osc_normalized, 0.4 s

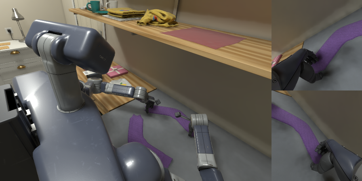R 608 -114 817, 5 2 -100, 94 33 5, 42, tips 15 19 124, 21 75 125, 4 76 125, -12 76 122, -27 78 109. L 545 176 818, 5 1 -100, -94 -33 -5, 42, tips 15 -18 124, 21 -75 125, 4 -75 125, -12 -76 122, -27 -78 109. Base. Camera -33 -331 1495, 54 62 -57, 77 -64 4

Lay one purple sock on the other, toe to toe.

[-0.001, 0.002, -0.037, 0.000, 0.000, 0.000, 0.12, 0.000, 0.000, 0.000, 0.000, 0.000, 0.000, 0.000, 0.000, 0.000, 0.000, 0.000, 0.000, 0.000, 0.000, 0.000, -0.004, 0.001, -0.022, 0.000, 0.000, 0.000, 0.11, 0.000, 0.000, 0.000, 0.000, 0.000, 0.000, 0.000, 0.000, 0.000, 0.000, 0.000, 0.000, 0.000, 0.000, 0.000, 0.000, 0.000, 0.000]
